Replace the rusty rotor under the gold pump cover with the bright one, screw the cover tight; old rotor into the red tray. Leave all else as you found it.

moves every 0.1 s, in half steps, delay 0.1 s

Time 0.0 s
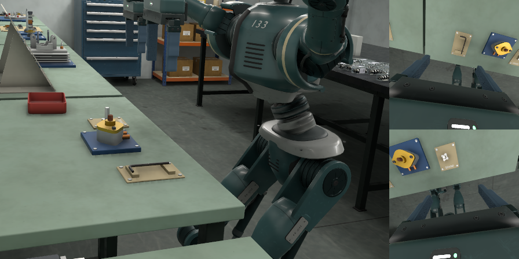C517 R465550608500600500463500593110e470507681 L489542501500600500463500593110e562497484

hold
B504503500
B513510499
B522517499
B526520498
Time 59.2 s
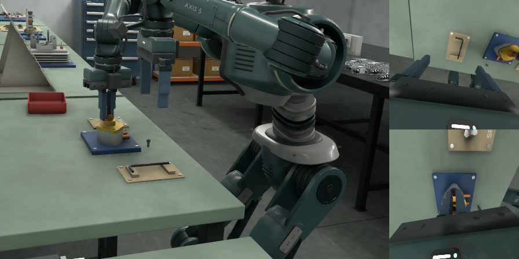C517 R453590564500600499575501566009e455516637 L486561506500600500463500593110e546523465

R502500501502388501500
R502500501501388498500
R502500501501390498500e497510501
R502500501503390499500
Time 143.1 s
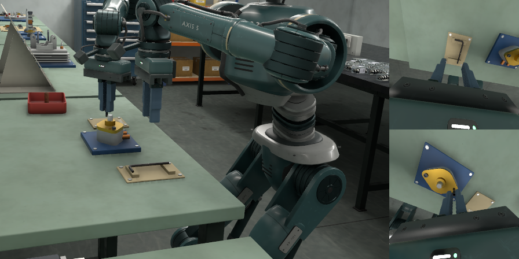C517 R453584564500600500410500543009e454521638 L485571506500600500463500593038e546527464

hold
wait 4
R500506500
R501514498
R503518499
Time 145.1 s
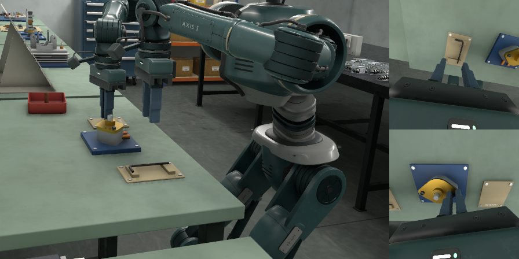C517 R453589564500600500450500587009e454522638 L485571506500600500463500593038e546527464

R501500498498608499500
R501500498498608499500
R501500498500608500500
R501500498500608500500e504486495
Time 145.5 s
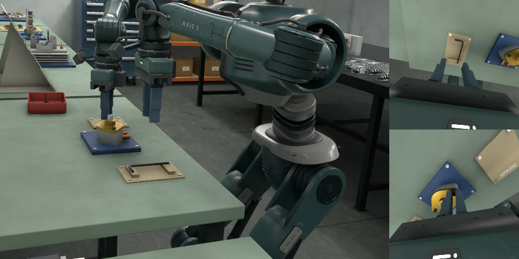C517 R453589564500600500529500596009e454520637 L485571506500600500463500593038e546527464

R501500498498610499500
R501500498498608499500
R501500498500608500500e506480496
R501500498499608502500
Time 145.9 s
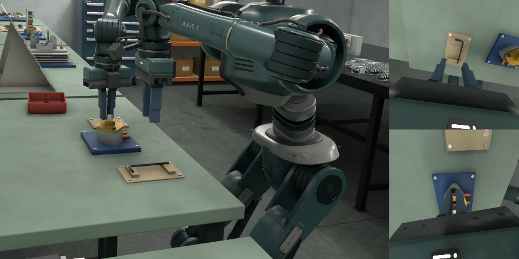C517 R453589564500600500593500536009e456516636 L485571506500600500463500593038e546527464

R500500500499608502500
R500500500498608499500
R500500500500610500500
R500500500500608500500
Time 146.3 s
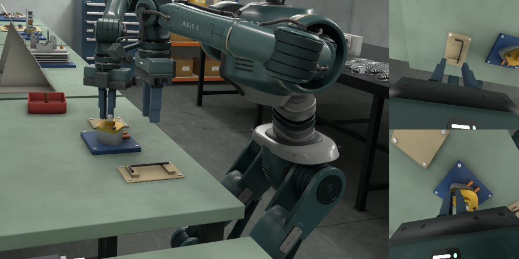C517 R453589564500600500594500467009e456513636 L485571506500600500463500593038e546527464

R500500500500608500500e510476491
R500500500500608500500
R500500500500608500500
R500500500500608500500
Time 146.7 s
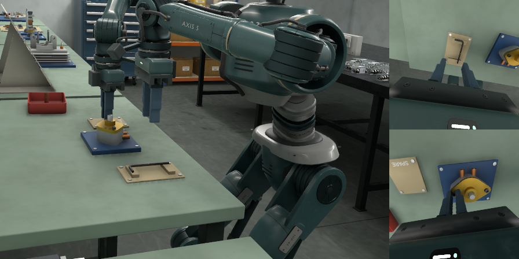C517 R453589564500600500540500409009e458509634 L485571506500600500463500593038e546527464

R500500500500608500500
R500500500500608500500
R500500500500608500500
R499500502500606500500e515472486
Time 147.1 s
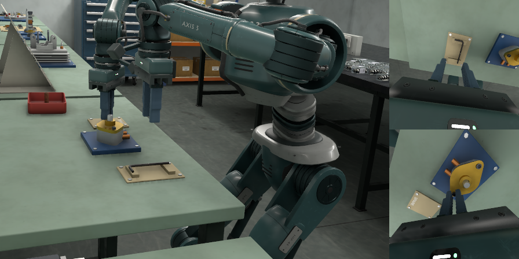C517 R453589564500600500462500408009e460505632 L485571506500600500463500593038e546527464

R499500502500594500500
R499500502502578501500
R499500502502546501500
hold
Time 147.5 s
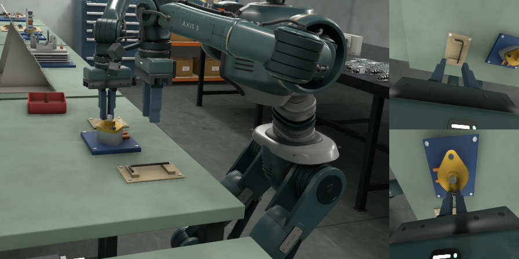C517 R453589564501600500411500454009e463500630 L485571506500600500463500593038e546527464

hold
hold
R499500502500468500510
R499500502500434500507
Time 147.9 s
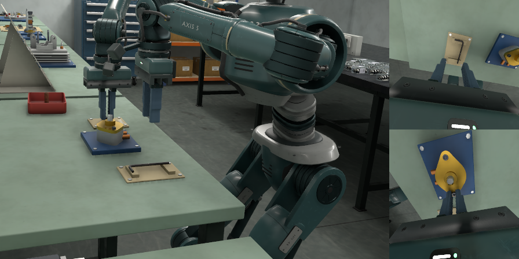C517 R453589564500600500409500458009e463500630 L485571506500600500463500593038e546527464

R500500500500408500500
R501500498500394500500
R501500498500390500500
R500500500500390500500
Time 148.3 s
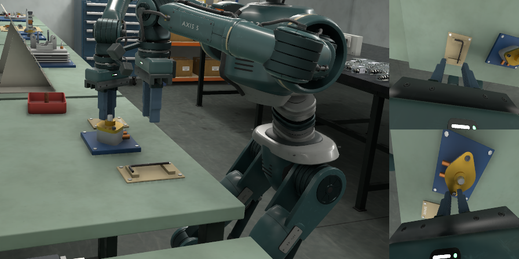C517 R453589564500600500449500414016e460504632 L485571506500600500463500593038e546527464

R500500500500388500500
R500500500500390500500
R500500500500390500500e494514504
R500502500500388500500
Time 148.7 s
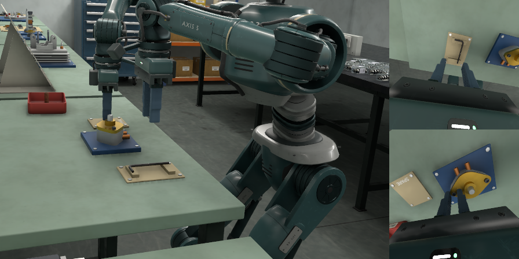C517 R453589564500600500529500404016e458509634 L485571506500600500463500593038e546527464

R500500500500388500500
R500500500500388500500
R500500500500390500500
R500500500500390500500
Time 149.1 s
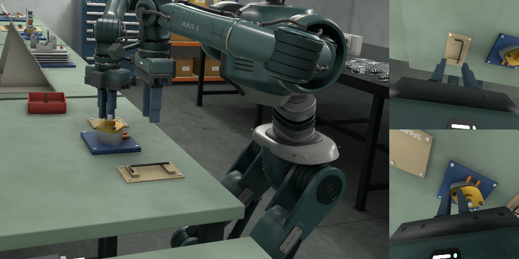C517 R453589564500600500594500467016e456514636 L485571506500600500463500593038e546527464

R500500500500388500500e497510503
R500500500500390500500
R500500500500390500500
R500500500500390500500
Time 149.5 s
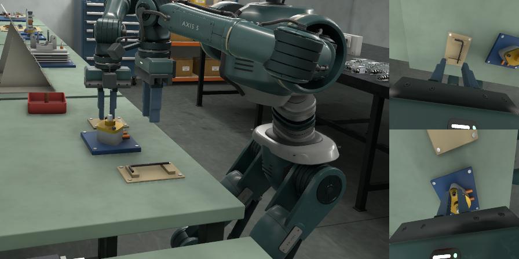C517 R453589564500600500588500547016e455517637 L485571506500600500463500593038e546527464

R500502500500388500500
R500500500500388500500e498508499
R500500500500390500500
R501500498500388500500
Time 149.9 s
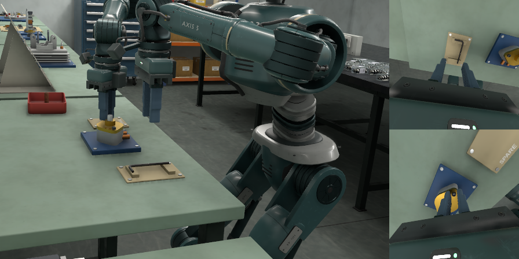C517 R453589564500600500534500594016e454520637 L485571506500600500463500593038e546527464

R500500500500388500500
R500500500500388500500
R500500500500388500500e499506497
R500500500502390501500
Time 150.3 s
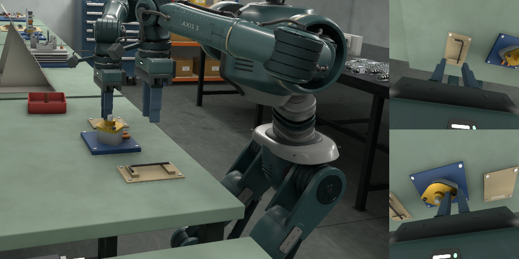C517 R453589564501600499454501589016e454523638 L485571506500600500463500593038e546527464

R500500500500404500500
R500502500500426500484
R500500500500486500500
R500500500500546500500
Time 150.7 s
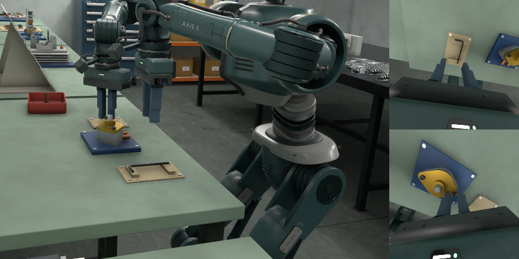C517 R453589564501600500407501538016e453524638 L485571506500600500463500593038e546527464

R500500500500586500500
R500500500500604500500e503486499
R500500500500610500500
R500500500500612500500
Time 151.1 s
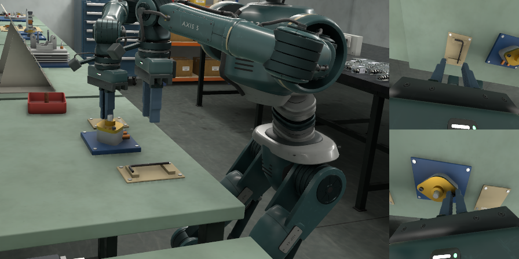C517 R453589564501600500439500579009e454523638 L485571506500600500463500593038e546527464

R500498500500612500500
R500498500500612500500e503484497
R500498500499610502500
R500500500499612502500
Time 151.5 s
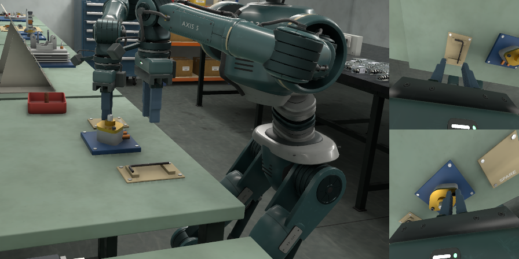C517 R453589564501600500518500598009e454520637 L485571506500600500463500593038e546527464

R500498500500612500500
R500498500500612500500e506482496
R500498500500612500500
R500498500500610500500
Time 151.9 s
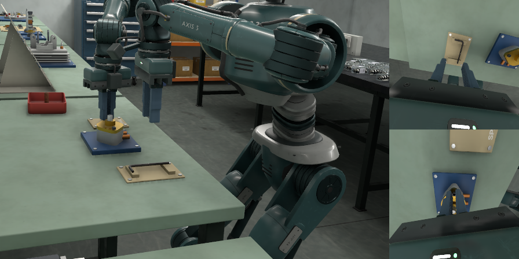C517 R453589564500600500585500552009e455517637 L485571506500600500463500593038e546527464

R500498500500612500500
R500498500500612500500e506480494
R500498500499612502500
R500498500499612502500
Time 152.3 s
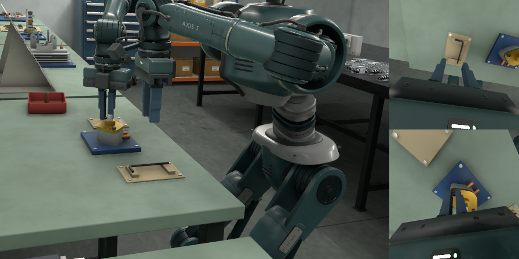C517 R453589564500600500593500462009e456513635 L485571506500600500463500593038e546527464

R500498500500610500500
R500498500500610500500e509476493
R500498500500612500500
R500498500500612500500
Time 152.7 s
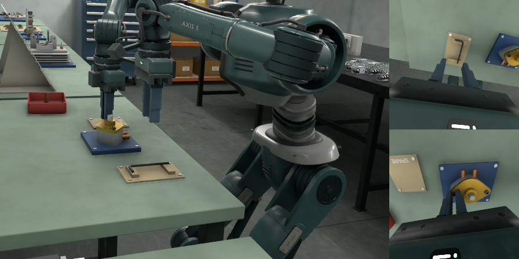C517 R453589564500600500544500410009e458510634 L485571506500600500463500593038e546527464

R500498500499612502500
R500498500499610502500
R500498500500610500500
R500498500500608500500
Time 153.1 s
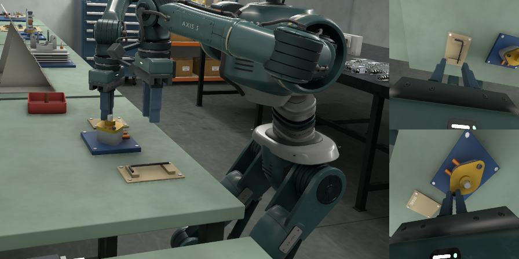C517 R453589564500600500463500407009e460506632 L485571506500600500463500593038e546527464

R500498500500598500500e515474488
R500498500500580500500
R500498500499546502500
hold
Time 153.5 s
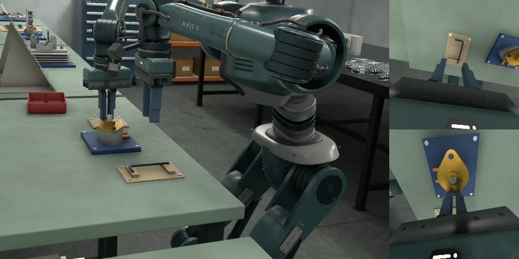C517 R453589564500600500409501458009e463500630 L485571506500600500463500593038e546527464

R500498500500502500500
hold
R500498500500494500510
R500498500500468500507
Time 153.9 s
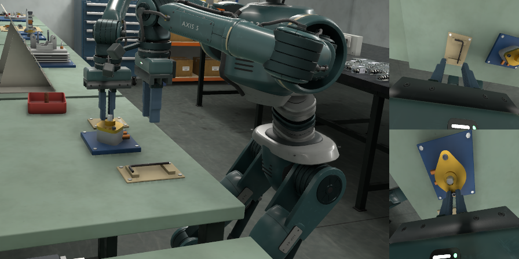C517 R453589564500600500408500460009e462500630 L485571506500600500463500593038e546527464

R500498500500436500500
R500502500500410500500
R500502500500396500500
R500500500500390500500
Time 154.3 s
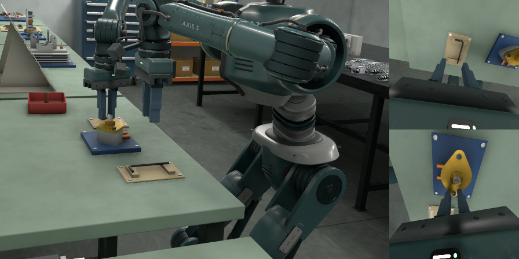C517 R453589564500600500433500426016e461503631 L485571506500600500463500593038e546527464

R502500501502390501500
R500500500502390501500
R500502500501388498500e492518506
R500502500501388498500
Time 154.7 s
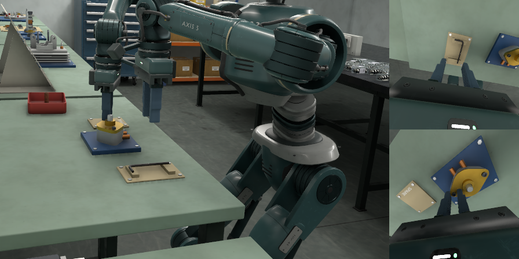C517 R453589564500600500519500402016e458509634 L485571506500600500463500593038e546527464

R500500500500390500500
R500500500500390500500
R500500500500390500500
R500500500500388500500
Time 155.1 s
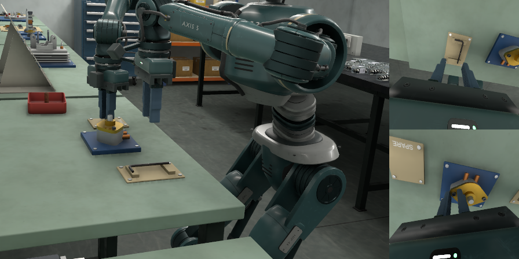C517 R453589564500600500585500448016e456514635 L485571506500600500463500593038e546527464

R500500500500388500500e496512505
R500500500500388500500
R500500500500388500500
R500500500500390500500
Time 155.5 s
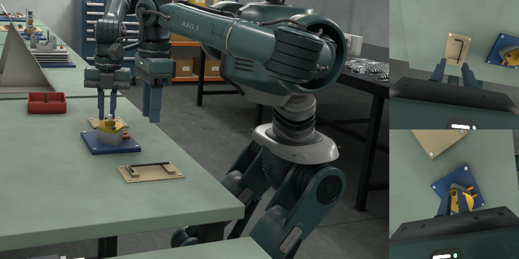C517 R453589564500600500598500519016e455516636 L485571506500600500463500593038e546527464

R500500500500390500500e497510501
R500500500500390500500
R500500500500388500500
R500500500500390500500
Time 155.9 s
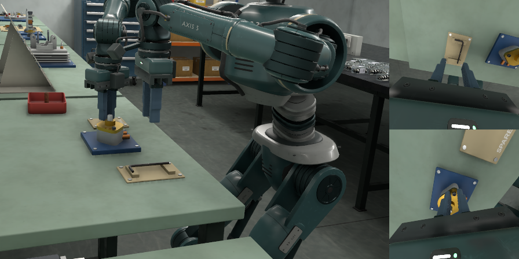C517 R453589564500600499553501585016e455519637 L485571506500600500463500593038e546527464

R500500500502388501500
R500500500502388501500e499506497
R500500500500388500500
R500500500500388500500
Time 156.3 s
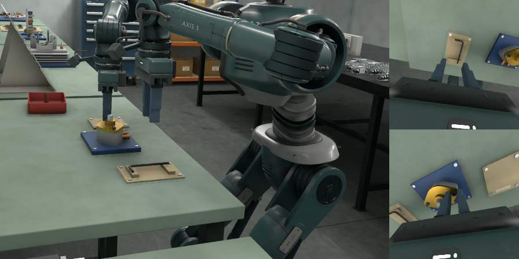C517 R453589564500600500463500593016e454522638 L485571506500600500463500593038e546527464

R500502500500392500500
R500500500500404500500
R500500500500426500484
R500500500502486501500e501494496
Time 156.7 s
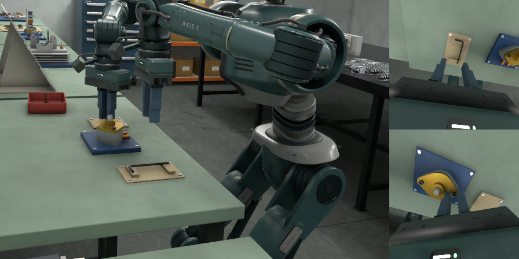C517 R453589564500600499412501548016e453525638 L485571506500600500463500593038e546527464

R500500500502546501500
R500500500500586500500
R500500500498606499500
R500500500500610500500e503488499
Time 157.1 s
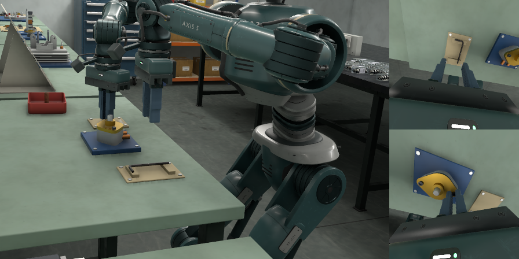C517 R453589564500600500425500566009e454524638 L485571506500600500463500593038e546527464

R500500500500610500500
R500500500500612500500
R500500500500612500500
R500500500500610500500e503484497
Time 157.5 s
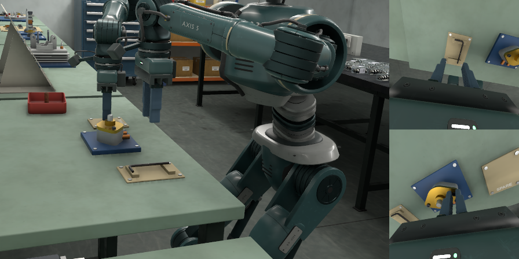C517 R453589564500600500498500600009e454521637 L485571506500600500463500593038e546527464

R500500500500612500500
R500500500500612500500
R500500500499610502500
R500500500499610502500e506480496
